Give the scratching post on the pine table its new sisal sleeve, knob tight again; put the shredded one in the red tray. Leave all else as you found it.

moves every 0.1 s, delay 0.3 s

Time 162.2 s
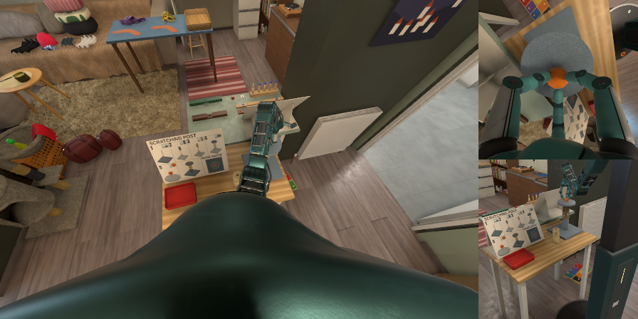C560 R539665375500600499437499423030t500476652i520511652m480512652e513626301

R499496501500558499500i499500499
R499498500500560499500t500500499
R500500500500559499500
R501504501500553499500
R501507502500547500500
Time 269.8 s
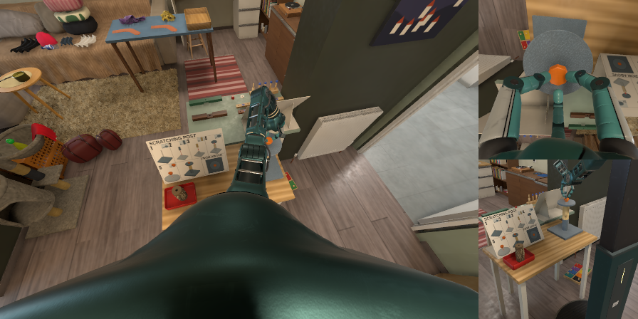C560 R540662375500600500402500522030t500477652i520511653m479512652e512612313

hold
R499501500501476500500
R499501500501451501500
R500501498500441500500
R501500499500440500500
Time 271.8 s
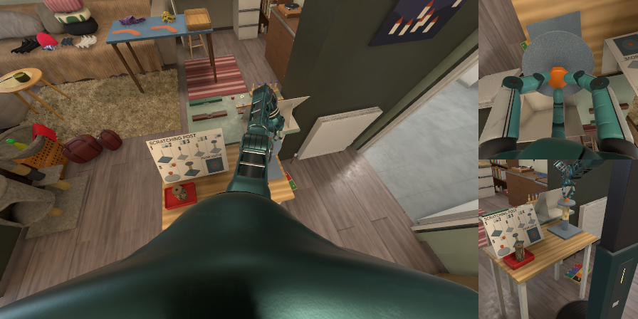C560 R539664375499600501413499550028t500476652i517510651m480512652e513605319

R501499497500441499500i496497497
R501501499500441499500i495497497
R501505500500442500500
R501509500501449500500
R501510500501486500500
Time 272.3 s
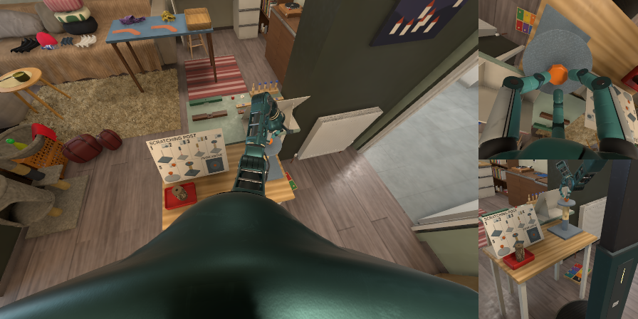C560 R539662375499600500406499467032t500477652i523513654m480512652e511621306

R500509499500528500500
R498509500499552501500
R498509501499560501500
R500508501499562500500
R500507501499561499500
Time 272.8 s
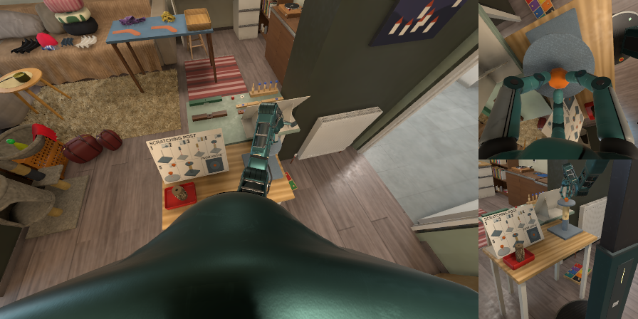C560 R540665375500600501429500429029t500477652i520511652m480512652e513626302

R500506501498556499500m498501502
R500505501498551500500
R500501500
R500497499498494499500m497501502
R500493499499469499500
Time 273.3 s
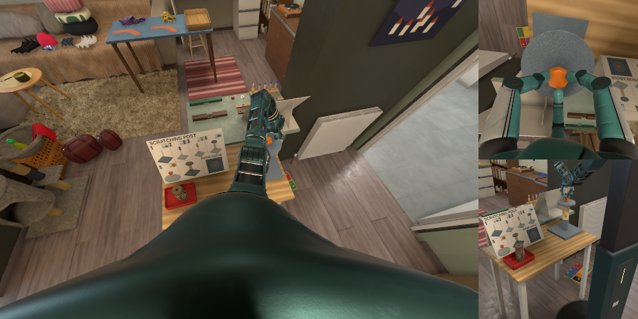C560 R539665376499600502404499528029t500476653i520512652m481511651e512611315

R500493498500455500500m500500499
R500496498500446500500
R500499498500441499500
R501500499500440499500
R501505499500442500500
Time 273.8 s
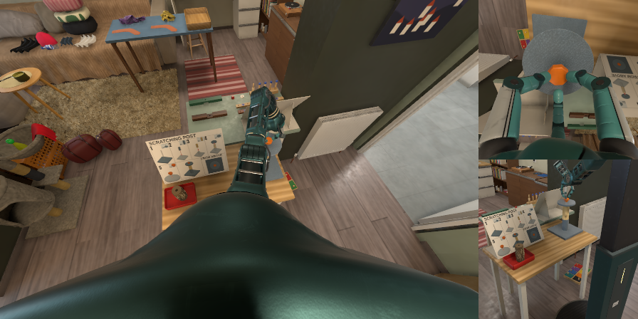C560 R539663375499600500401499512031t500477652i520512653m479512654e511614312

R501509500500447500500
R501510500501482500500
R500509499501525500500
R498509499499551501500
R498508500499559501500m501500500
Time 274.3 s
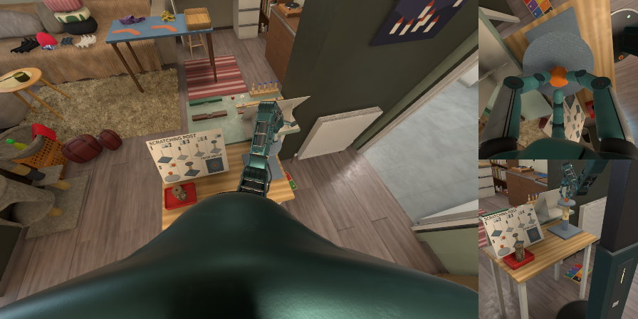C560 R539664375500600499441499419030t500477652i520512653m479512652e513627300

R498508501499561500500
R498508501499561500500m501500501
R498506501499558500500
R499505501498553500500i501501502
R499501501498531499500
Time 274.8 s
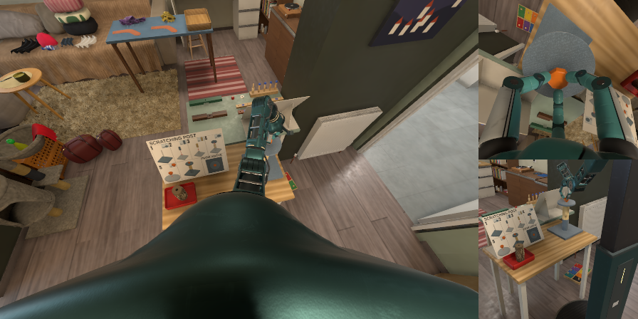C560 R540665375499600501401499484030t500477652i520511652m480512652e511620308

R499497500499495499500
R499493500499469499500
R500493498499455500500
R500496497500446500500i499499499
R501499497500441500500
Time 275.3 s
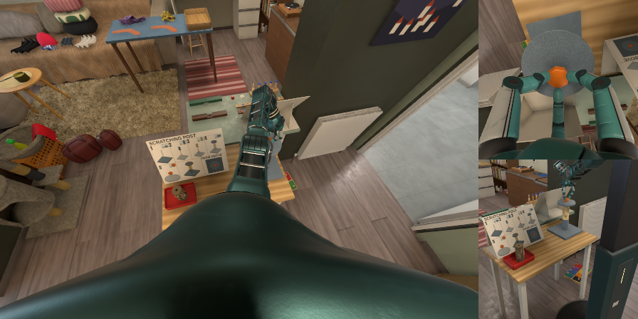C560 R539664375499600501410499543031t500476653i521512653m480511653e512607317

R501501499500440499500
R501505500501442500500
R501509500501447500500
R501509500501481500500
R500510499500525500500
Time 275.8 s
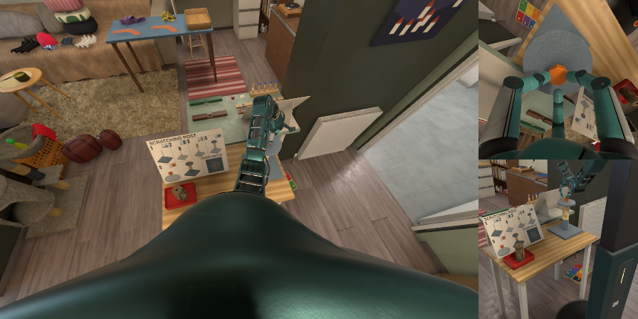C560 R539663375500600499414499449030t500477653i520512653m480511653e512623304

R498510499499551501500
R498510500499559501500i503502502
R498509501499561500500i504503503m499500500
R498509501498562500500i505503504
R498507501498558500500i506503504
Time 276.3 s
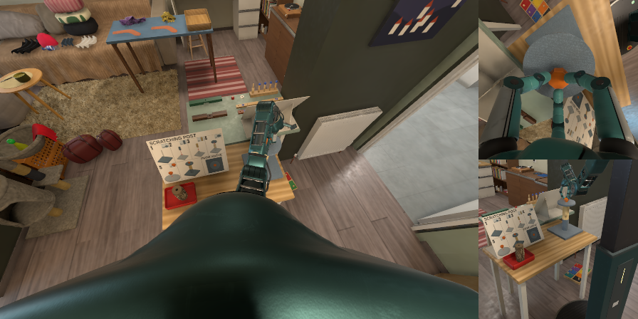C560 R540665376500600501417500444027t500477653i517510650m480511653e512625304

R499506501499553499500i507504505
R499502501
R499498501499495499500i508505505
R499494500499471499500i509505504
R500494497499474499500
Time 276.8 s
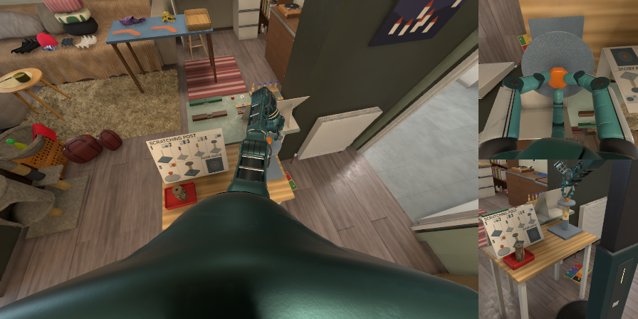C560 R539665375499600501410499544027t500477653i517510650m480512652e512606318

Ri501500500
Ri496498498
R500500500500500500500
R500501501i496498498
R500501501500499500500
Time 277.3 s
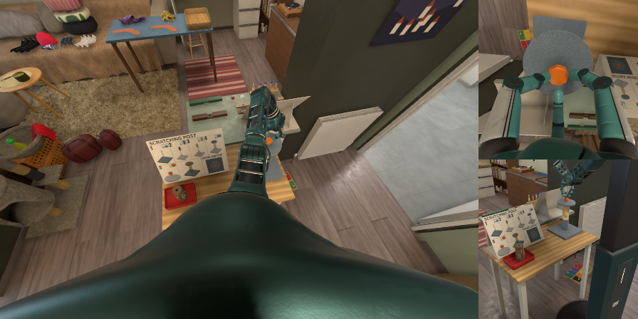C560 R540663374500600500402500521034t500477653i525515655m480512652e512612314

R499500501500480500500
R499500500500457501500
R500500499500444500500
R502500499501441500500
R501504499501442500500
